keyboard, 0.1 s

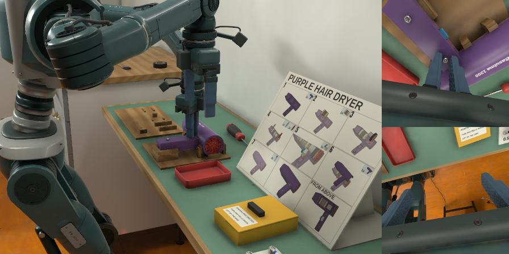R 18 286 941, 0 100 0, 34 0 -94, 110. L 5 477 1272, 0 100 0, 51 0 86, 13. Base. Camera 543, 0 34 94, 100 0 0

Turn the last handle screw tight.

L> r1 q12
